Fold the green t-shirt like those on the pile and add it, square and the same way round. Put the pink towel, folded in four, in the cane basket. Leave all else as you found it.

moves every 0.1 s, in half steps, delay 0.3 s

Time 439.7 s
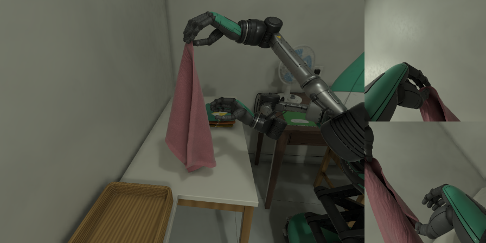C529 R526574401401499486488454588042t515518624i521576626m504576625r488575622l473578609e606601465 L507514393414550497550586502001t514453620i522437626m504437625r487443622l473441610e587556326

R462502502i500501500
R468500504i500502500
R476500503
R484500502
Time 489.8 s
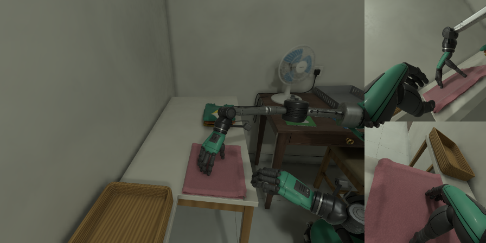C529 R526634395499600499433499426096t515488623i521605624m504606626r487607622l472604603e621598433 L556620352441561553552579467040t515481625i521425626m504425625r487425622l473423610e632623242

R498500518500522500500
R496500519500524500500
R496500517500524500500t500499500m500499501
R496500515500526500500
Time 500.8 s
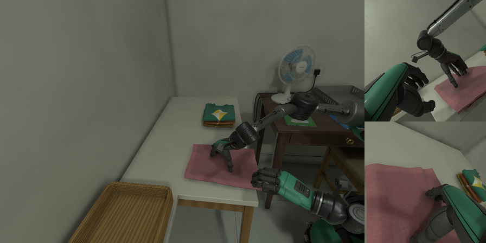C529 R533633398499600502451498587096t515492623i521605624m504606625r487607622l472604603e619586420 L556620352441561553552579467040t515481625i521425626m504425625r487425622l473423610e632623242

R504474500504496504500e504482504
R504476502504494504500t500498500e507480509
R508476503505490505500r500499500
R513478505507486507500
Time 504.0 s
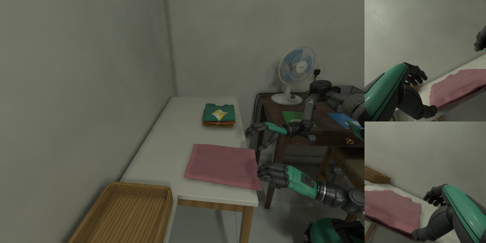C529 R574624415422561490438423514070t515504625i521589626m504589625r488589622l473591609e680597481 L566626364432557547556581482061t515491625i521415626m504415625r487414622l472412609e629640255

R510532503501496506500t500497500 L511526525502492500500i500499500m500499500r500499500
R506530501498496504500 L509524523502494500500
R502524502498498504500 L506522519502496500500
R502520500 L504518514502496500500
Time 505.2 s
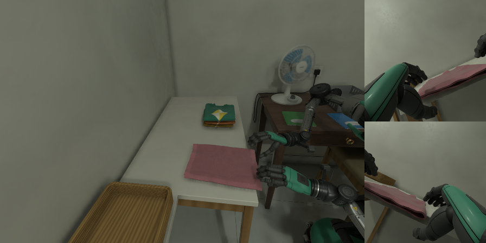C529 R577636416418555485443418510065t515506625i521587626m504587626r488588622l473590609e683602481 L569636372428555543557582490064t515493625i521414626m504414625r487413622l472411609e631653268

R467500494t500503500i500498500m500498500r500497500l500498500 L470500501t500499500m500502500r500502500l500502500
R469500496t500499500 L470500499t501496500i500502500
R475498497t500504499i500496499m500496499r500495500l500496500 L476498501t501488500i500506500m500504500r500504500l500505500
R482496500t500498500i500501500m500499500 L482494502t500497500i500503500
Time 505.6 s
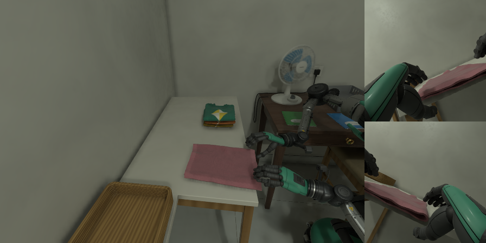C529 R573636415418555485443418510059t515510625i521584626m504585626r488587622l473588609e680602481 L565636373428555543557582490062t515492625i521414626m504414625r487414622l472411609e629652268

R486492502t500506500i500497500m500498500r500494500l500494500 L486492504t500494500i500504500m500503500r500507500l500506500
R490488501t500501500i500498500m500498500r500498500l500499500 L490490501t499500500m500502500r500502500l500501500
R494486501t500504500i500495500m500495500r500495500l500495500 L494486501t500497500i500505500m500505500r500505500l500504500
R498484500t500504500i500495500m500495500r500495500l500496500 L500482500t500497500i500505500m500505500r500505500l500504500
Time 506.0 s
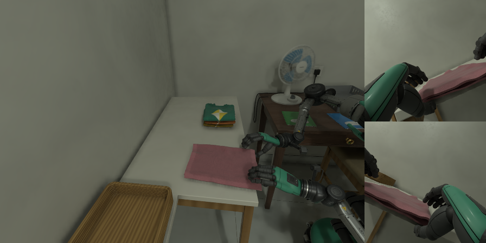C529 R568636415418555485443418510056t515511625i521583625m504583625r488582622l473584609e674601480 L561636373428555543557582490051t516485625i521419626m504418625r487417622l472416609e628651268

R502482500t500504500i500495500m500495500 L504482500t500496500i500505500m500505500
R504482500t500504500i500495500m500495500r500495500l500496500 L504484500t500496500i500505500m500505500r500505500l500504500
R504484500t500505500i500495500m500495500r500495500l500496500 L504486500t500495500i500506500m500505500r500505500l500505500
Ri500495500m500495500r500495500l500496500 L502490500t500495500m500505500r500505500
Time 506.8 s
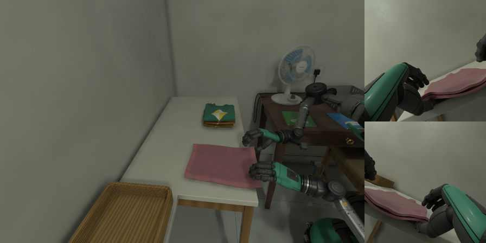C529 R568631415418555485443418510036t515520625i521571625m504572625r488571622l473574609e676600480 L560631373428555543557582490033t515477625i521430626m504428625r487429622l472427609e626650269

R492500501t500506499i500497500r500496500l500496500 L492500501t499505501i500498501m500501500r500498500l501498500
R496500500t501511497i500494498m500496499r500496500l500496500 Lm500502500
Rt499500500i501500500m500499500r500501500l500501500
Ri500502500
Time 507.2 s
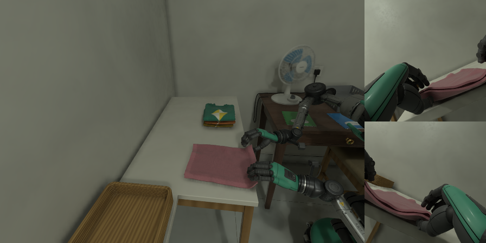C529 R566631415418555485443418510029t515525624i521568625m504569625r488567622l472569609e674600480 L558631373428555543557582490024t516471624i521433625m504430625r487434622l472432609e625649270

Rt499494501
Rm500501500
Rt500499500
hold
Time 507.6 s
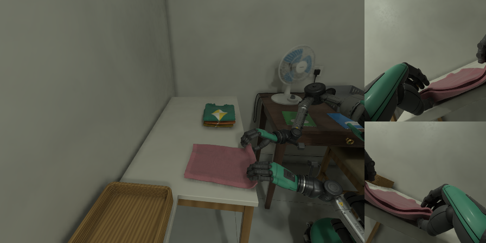C529 R565631415418555485443418510025t515527624i521567625m504567625r488567622l472570609e674600480 L558631373428555543557582490027t515474624i521432626m504432625r487432622l473430609e625649270

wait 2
R502502500t500504500i500497500m500497500r500496500l500496500 L502502500t500496500i500504500m500503500r500504500l500504500
R502504500t501504500i500499500m500499500r500495500l500495500 L502504500t500497499i500502499m500501500r500506500l500506500
R504506500t501511497i500495499m500497499l500495500 L502506500t501489497i500506498m500502499
R502506500t500503500i500497500m500496500r500497500l500497500 L502506500t500497500i500504500m500503500
R504506500t500502500i500492500m500495500r500495500l500495500 L504506500t500493501i500507501m500509501r500506500l500505500
R502504500i500498501r500495500l500495500 Lt499502501i500498501m500500501r500501500l500501500
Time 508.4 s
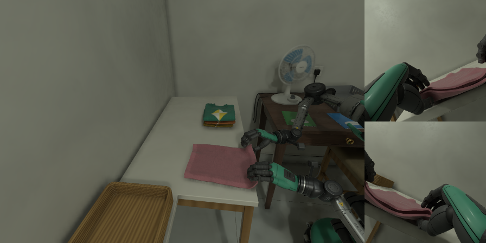C529 R566631415418555485443418510023t515528624i521566625m504566625r488565622l472567609e674600480 L558631373428555543557582490023t515472624i521434625m504434625r487435622l473433609e625649270

Rt500502500i500496500m500496500r500495500l500494500 Lt501489497i500505498m500503499r500504500l500504500
R498498500t500503500i500496500m500496500r500495500l500494500 L498498500t502479492i499511496m500506497r500505500l500505500
Ri500495500m500496500r500495500l500494500 Lt502476491i499514496m500509497
Rt500503500i500496500m500496500r500495500l500494500
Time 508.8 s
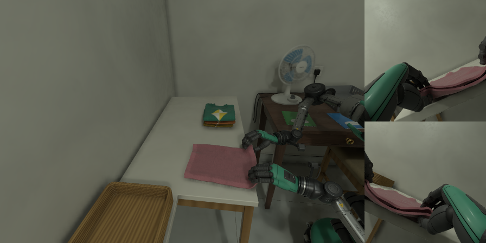C529 R566632415418555485443418510014t515532624i521560625m504562625r488560622l472562609e674600480 L558633373428555543557582490011t515466624i521440626m504439626r487440622l473438609e626650269

Rt500503500i500495500m500496500r500494500l500494500
Rt500503500i500495500m500496500r500495500l501494500 Li500511496l500501500
Rt500504500i500494500m500495500r500494500 Lt502482492i500512496m501506498r500501500
Rt500505500i500493499m500495500 Ll500501500
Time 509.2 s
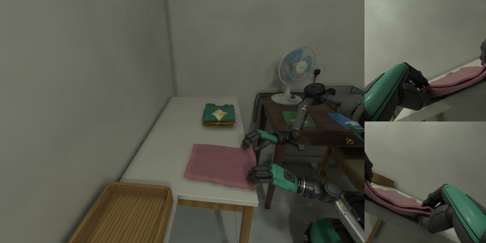C529 R566632415418555485443418510007t515534624i521556625m504557625r488554622l472555609e674600480 L558633373428555543557582490002t516459622i520442625m504441624r487445622l473443609e625650270

Rt500507500i500493498m500495500
Rt500503499m500494499 Lt502481492m500507498r500501500l500501500
Rt500510497i499494498m500497498
Rt501521493i499488495m500494496 Li499512495l500501500
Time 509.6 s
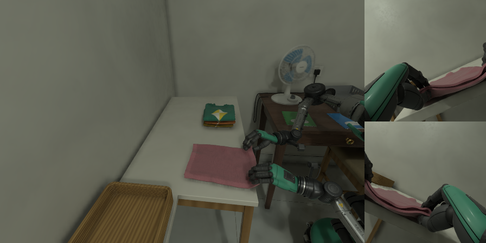C529 R566632415418555485443418510004t515534625i521553626m504553626r488547622l473549610e674600480 L558633373428555543557582490002t516459622i521442625m504441625r487446622l473444609e625650270

Rt503530488i498484493m501492495 Lt502480491i499513495m500508497r500501500l500501500
Rt503532487i498482492
hold
Ri496483493
Ll500501500
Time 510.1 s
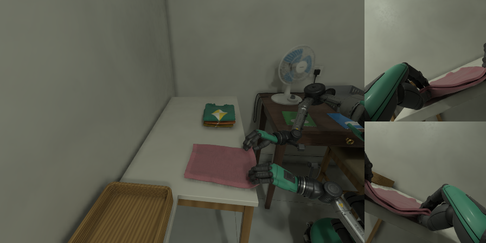C529 R566632415418555485443418510002t516535625i523551626m504552626r488546622l473549609e674600480 L558633373428555543557582490001t516459623i521442625m504442625r487447622l472445609e625650270

R500496500 L500496500
R498488500500502496500 L498488498500502496500
R496478500499502490500 L494478499497502492500
R494468503498502486500 L490468499496502486500r500501500
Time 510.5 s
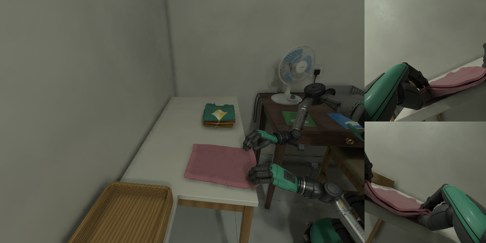C529 R566632415418555485443418510001t516535625i523550626m505553626r488546622l473549609e674600480 L558633373428555543557582490001t516459623i521442625m504442625r487447622l472446609e625650270

R490462503496502482500 L486462502496502482500
R486458504495502478500 L484458502495502478500
R482454504495502476500e496462498 L480456502495502476500
R480452504495502476500 L476452505495502474500i500513495e454456523
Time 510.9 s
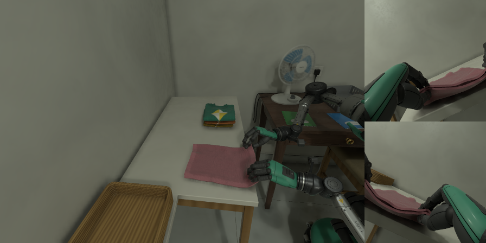C529 R565628416422561486438422512001t516535625i524550626m505553626r488546622l473549609e674598480 L557628373433560543562578488001t516459623i521443625m504442625r487448622l472446609e623647270

R477452507495502474500 L473452507493502475500
R471450507495502472500 L469450508493502475500
R469456508495502472500 L467456508493502473500
R465462508495502470500 L461460509493502473500t502479491
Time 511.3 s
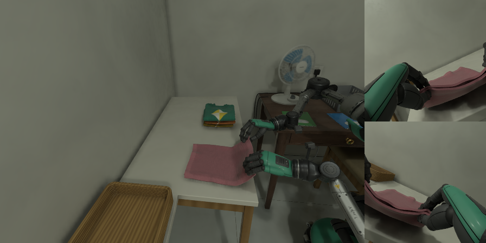C529 R561619417432572484426434515001t516535625i524550626m505552626r488546622l473549609e674592479 L552619374444572541574566485001t516459623i521443625m504442625r487448622l472446609e614641274

R461466511493502471500 L457466511493502471500
R457470511492502469500e457462473 L455472511492502469500
R457474511492502469500e455472473 L453474512492502469500i498513495
R457480509492502469500 L453480512493502471500
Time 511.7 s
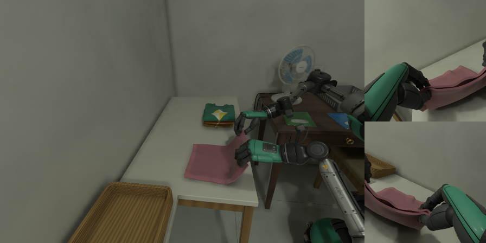C529 R555611418448583482415450518001t516535625i524550625m505552626r488546622l473549609e669582476 L546611375460583538585550481001t516459623i522443625m504442625r487448622l472446609e606631281

R461486509493502473500 L459484511495502474500
R468490506495502478500 L469488508496500480500
R480494504496500486500 L478492505496500486500
R492496501 L490496503
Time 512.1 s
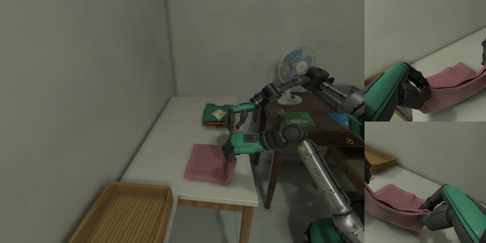C529 R547607420466592478407471522001t516535625i524549625m505552626r488546622l473549609e660576471 L537607378480592535593529478001t515459623i520443625m504442625r487448622l472446609e600621291

hold
hold
hold
hold
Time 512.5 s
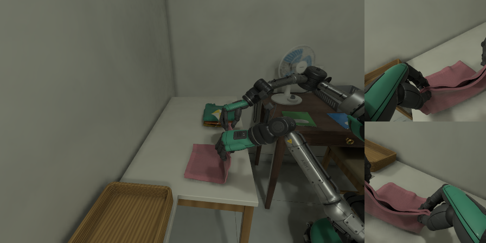C529 R543606421474594476405479522001t516535625i524549625m505552626r488546622l473549609e655574467 L533606378488594533595520477001t515459623i520443625m504443625r487448622l472446609e598616297

R502498500 L502500500 B501500500
R506498499 L506498497 B502499500
R508498497 L508498497 B504499500
R511500495 L509500495 B505499500
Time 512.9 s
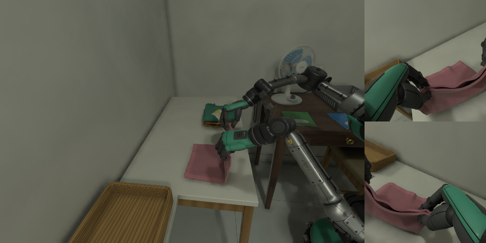C529 R543606421474593476405479522001t516535625i524549625m505552626r488546622l473549609e655574467 L533606378487594533595521477001t515459623i520443625m504443625r487448622l472446609e598616297

R513500494 L513500494 B507499500
R515500492 L515500492 B508498500
R519498494 L519498492 B510498500
R521498493 L521500491e502502484 B511497500
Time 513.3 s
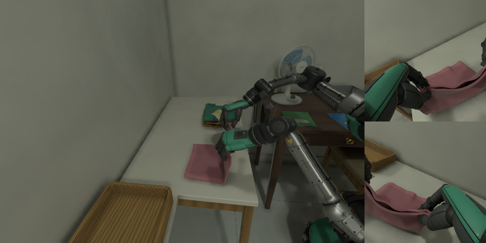C529 R544606421474593476405479522001t516535625i524549625m505552626r488546622l473549609e654574468 L534606378487594533595521477001t515459623i520443625m504443625r487448622l472446609e597616297

R523498491 L523498491 B512497500
R525500489 L525500489 B513497501
R529500489 L527500489 B514497500
R529500487500500498500e515494504 L529500487 B515496500
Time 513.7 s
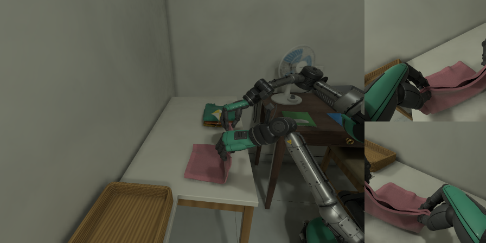C529 R544606421474593476405479522001t516535625i524549625m505552626r488546622l473549609e653574471 L534606379487593533595521477001t515459623i520443625m504443625r487448622l472446609e594618296

R531500488 L531498486 B516496500
R533498488 L533498486 B517496501
R533500486 L533500488 B517496500
R533498486 L531500486 B517496500
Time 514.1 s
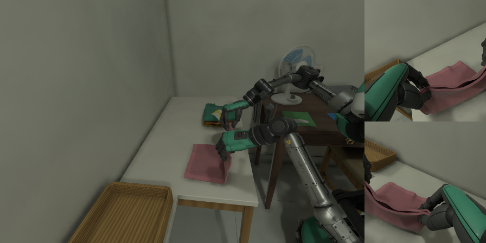C529 R544606421474594476405479522001t516535625i524549625m505552626r488546622l473549609e651574475 L534606379487593533595521478001t515459623i520443625m504443625r487448622l472446609e590619295

R535500488 L533498486 B517496500
R535498486 L535498486 B518496501
R533500486 L535500486 B517496500
R533500486 L533500486 B517496500
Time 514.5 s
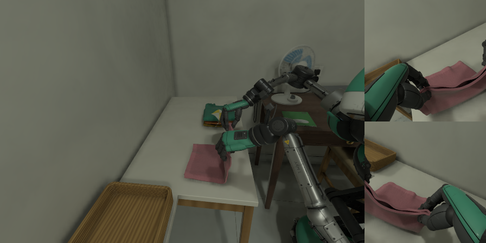C529 R544606421474594476405479522001t516535625i524549625m505552626r488546622l473549609e648574479 L534606379487593533595521478001t515459623i520443625m504443625r487448622l472446609e585621294

R533498486e517496504 L533500486 B517496500
R533496486500502500500 L533498488 B517496501
R531500488 L529500487 B516496500
R529502489 L527500487 B515497500
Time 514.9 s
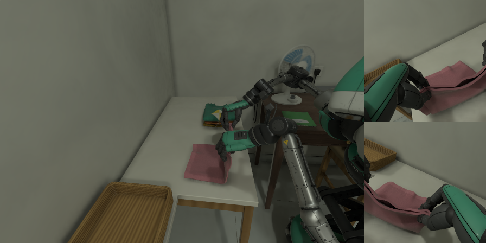C529 R544606421474594476405479522001t516535625i524549625m505552626r488546622l473549609e644575484 L534606379487593533595521478001t515459623i520443625m504443625r487448622l472446609e579622294

R527498489 L527498489 B514497500
R525498489 L527498491 B513497500
R525498489 L523500489 B512497500
R523498493 L521500491 B511497500
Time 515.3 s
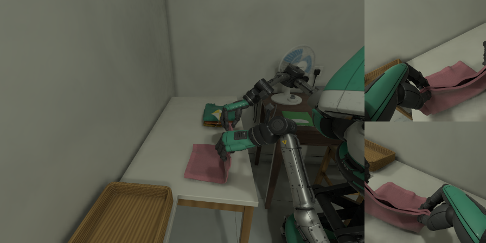C529 R544606421474593476405479523001t516535625i524549625m505552626r488546622l473549609e641575487 L534606379487593533595521478001t515459623i520443625m504443625r487448622l472446609e574624294

R519498494 L519498492e501498488 B509498500
R515500494 L515498494 B508498500
R513500494 L513498494 B507499500
R509498495 L511498495 B506499501
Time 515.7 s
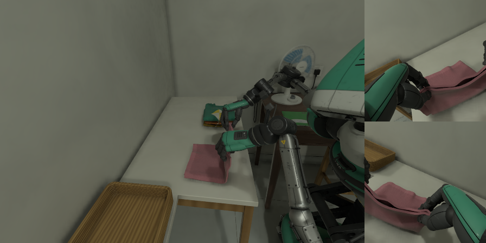C529 R544606422474594476405479523001t516535625i524549625m505552626r488546622l473549609e638576490 L534606379487594533595521478001t515459623i520443625m504443625r487448622l472446609e570624295

R508500497 L508500497
B502499500
hold
hold
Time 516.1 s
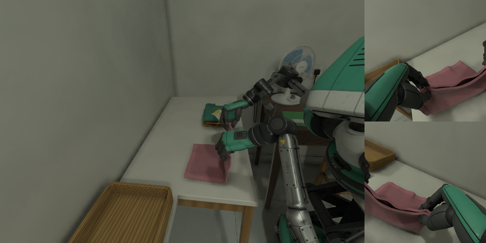C529 R543606421474594476405479523001t516535625i524549625m505552626r488546622l473549609e636576491 L533606379487594533595521478001t515459623i520443625m504443625r487448622l472446609e568624294

R500500500 L500500500
hold
hold
hold
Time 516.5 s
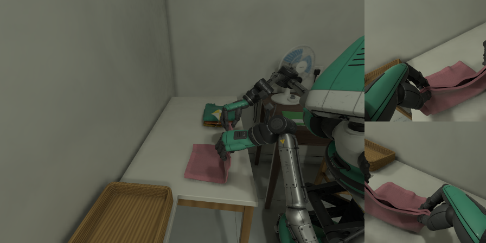C529 R544606422474594476405479523001t516535625i524549625m505552626r488546622l473549609e636576492 L533606379487594533595521478001t515459623i520443625m504443625r487448622l472446609e567624294

R492500503499500494500 L492500501499500494500
R480500504497500490500 L480500502497500490500
R468500506496500482500e467500492 L466500506496502484500
R460502507493500479500 L459502509493502479500
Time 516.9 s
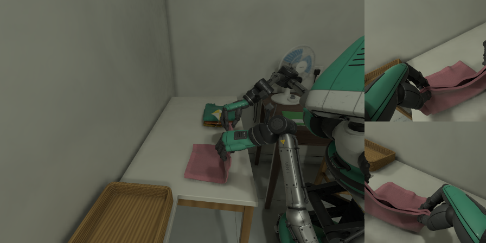C529 R544606421474594476405480523001t516535625i524549625m505552626r488546622l473549609e636576492 L534606379488594533595520478001t515459623i520443625m504443625r487448622l472446609e567624294

R455506509493502475500 L453504510493502475500
R455506509493502475500 L453506510493502475500
R457508509495502474500 L453508508493502475500
R457510509495500474500 L455508509493500475500
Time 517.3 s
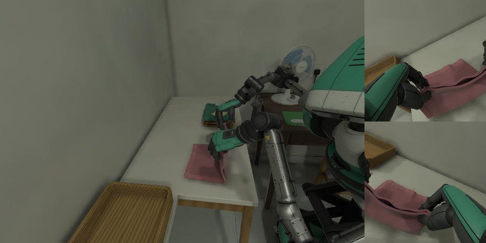C529 R538607423486595473403493523001t516535625i524549625m505552626r488546622l473549609e630576490 L527607380500595530597507476001t515459623i520443625m504443625r487448622l472446609e565622298

R457514509493502475500 L455514509493500475500
R457520511493502477500 L455520511493502477500
R459526511493502477500e452500469 L455524511493502477500
R461528511493502477500e456500469 L459526511493502477500
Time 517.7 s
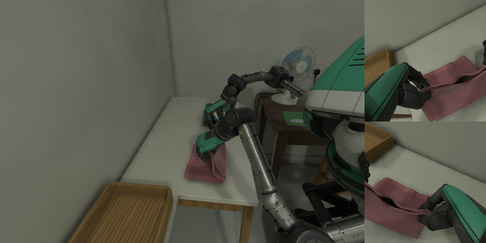C529 R529609424504595469404512524001t516535626i524549625m505552626r488546622l473549609e620574485 L518609382518595525596488476001t515459623i520443625m504443625r487448622l472446609e563617305

R465528508493502477500 L461528509493500477500m501507497
R467530508493502479500 L465532510493500479500e496470531
R468530506494502481500 L467532510494502481500e497464527
R473532507496502482500 L469532508494502483500e499460524
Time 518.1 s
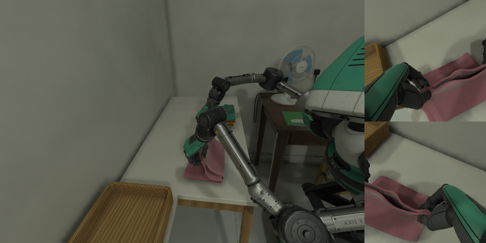C529 R521614426520591464408529525001t516535626i524549625m505552626r488546622l473549609e611574479 L510614383535591520592470475001t515459623i520444625m504443625r487448622l472446609e561612313

R476532505496502484500 L474530505496502484500e499464528
R480528504496502486500 L478526505496500486500e501472530
R486522504497502488500 L484520504497500490500
R492516503499502492500 L488516503497500494500
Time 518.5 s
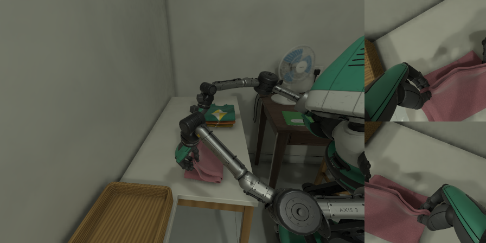C529 R516620428532586461413543524001t516534626i524549625m505552626r488546622l473549609e602576472 L504620385548586516586456475001t515459623i520444625m504443625r487448622l472446609e560605319

R496506500 L494508501
R500502498
R502500500500500500500
hold
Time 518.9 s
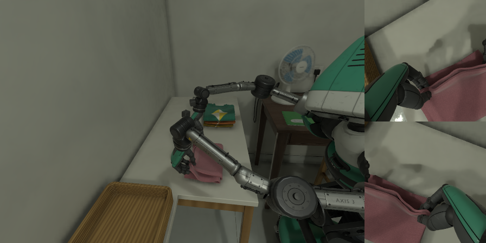C529 R513624428537583459417550524001t516534626i524549625m505552626r488546622l473549609e597579468 L501624385554583515583450476001t515459623i520444625m504443625r487448622l472446609e560600325

hold
R500498500
hold
R498502500500500498500 L498502500500500498500
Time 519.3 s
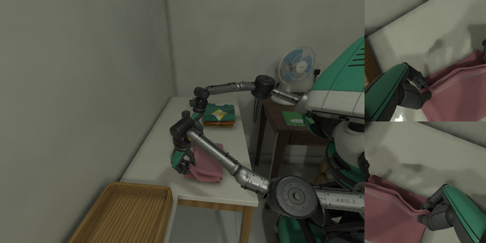C529 R513625428538583459417550524001t516534626i524549625m505552626r488546622l473549609e597580468 L501625385554583515583450476001t515459623i520444625m504443625r487448622l472446609e560600325

R496508500498500496500 L494508503499500494500
R494512501497500494500 L493512505497500494500
R492514501497500494500 L492514503497500494500
R492514501499500492500 L492514503497500494500
R492514501499500492500 L492512503499500494500
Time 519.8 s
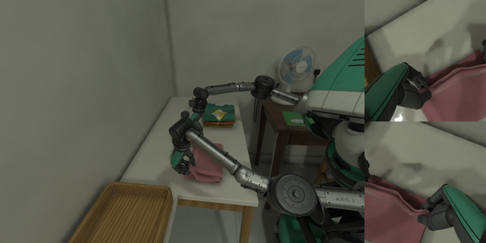C529 R513625428539582458417551524001t516534626i524549625m505552626r488546622l473549609e596580467 L500625385555582515583449476001t515459623i520444625m504443625r487448622l472446609e561599327

R496508500t502528489i496488495m499493497r500502500l499502500 L498508502500500496500t502481492i500511496m500506498r500499500l500499500
R504500498t501519494i497495498m499496498r500504500l499504500 L504500498t501491497i500506498m500503499r500497500l500497500
R510492497t500505498i498506500m499504499r500506499l499508500 L509494495t500506500i501496500m500495500r500490500l500493500
R512490497t500499499i500510500m500509500r500510500l500512500 L511490495t499509501i501494500r500490500l500493500
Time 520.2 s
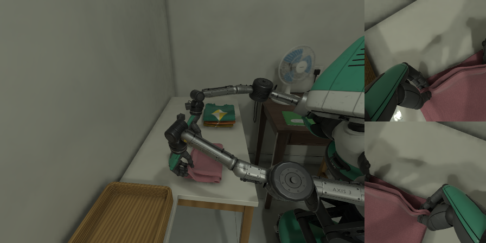C529 R511628429543580457420555524001t516534626i524549625m505552626r488546622l473549609e593582464 L499628386559580513580445477001t515459623i520444625m504443625r487448622l472446609e562595334

R512492497t500502499i500507499m500506500r500508500l500506500 L512492497t499510501i501494500m500495500r500492500l500492500
R510492497t500499499i500509498m501507500r500509500l500505500 L510492497t499510501i500493501m500495500r500494500
R508492499t500498499i500505499m500503500r500506500l500504500 L508494497t500506500m500495500r500495500l500493500
R508494499t500495500i500505500m500505500r500506500l500505500 L508494497t500505500i500494500m500494500r500494500l500494500
